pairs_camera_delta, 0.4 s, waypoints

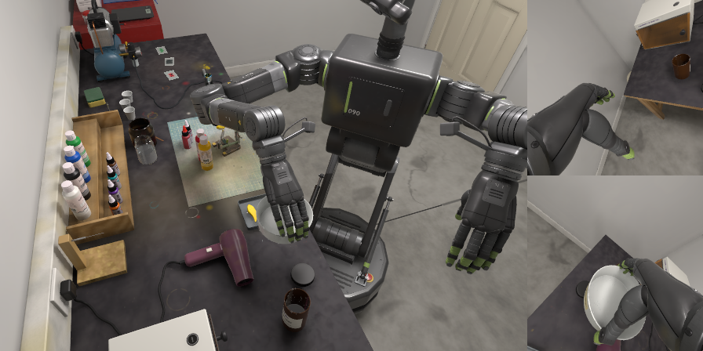R 59 91 831, 2 74 67, 38 62 -69, 96, tips 16 -23 117, 22 115 119, 5 115 121, -12 116 117, -28 106 101. L 366 117 670, -1 70 72, 44 -64 63, 96, tips 15 12 123, 21 -106 124, 4 -106 125, -13 -107 122, -28 -104 102. Camera 856, 1 -70 -72

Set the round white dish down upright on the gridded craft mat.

R: position x=-31 y=-62 z=+74 rotation rx=+0.3 ry=-13.1 rz=-12.0 thumb thumb_x=-6 thumb_y=+11 thumb_z=+3 index index_x=-3 index_y=-22 index_z=+7 middle middle_x=+2 middle_y=-10 middle_z=+2 ring ring_x=+2 ring_y=-12 ring_z=+4 little little_x=+0 little_y=+0 little_z=+0 | L: position x=-1 y=-1 z=+0 rotation rx=-0.1 ry=+0.0 rz=-0.1
